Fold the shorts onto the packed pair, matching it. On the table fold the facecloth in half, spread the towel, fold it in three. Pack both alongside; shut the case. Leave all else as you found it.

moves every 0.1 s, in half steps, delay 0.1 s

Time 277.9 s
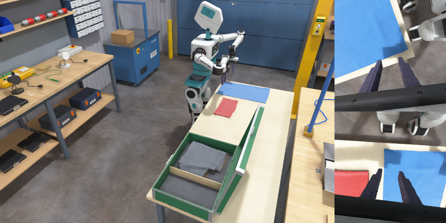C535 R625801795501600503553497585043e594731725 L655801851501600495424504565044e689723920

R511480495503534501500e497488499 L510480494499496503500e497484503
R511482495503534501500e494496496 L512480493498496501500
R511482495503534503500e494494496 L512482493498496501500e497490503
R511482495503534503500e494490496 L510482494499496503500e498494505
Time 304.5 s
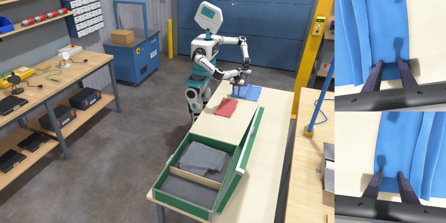C535 R658830786508598516588500453040e597743729 L684829828491598484412500547038e691736909

R518500491 L518500491
R518500491 L518500491
R516500491 L517500493499498498497
R508500494 L511502495
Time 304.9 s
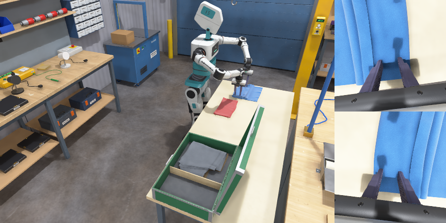C535 R662830784508598516588500453040e598744730 L688829826491598484412500547041e691737907

hold
R502502499 L500500500502502499508
hold
L500500500500500500500
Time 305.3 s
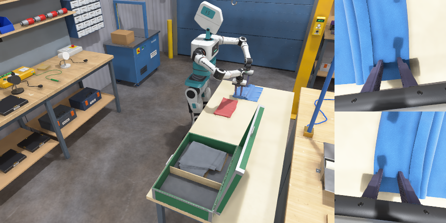C535 R663830784508598516588500453040e599744730 L688829826492599485412500547038e691737907

hold
hold
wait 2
R494502502 L494502502
R489502505 L490504506
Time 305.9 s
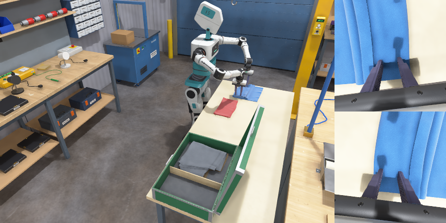C535 R662830784508598515588500453040e599744730 L688829826492598484412500547039e691737907

R484502509498502501500 L482504509501500502500
R480502510 L479502511
R479502511500500500500e493494494 L477502512
R479502511 L479502511
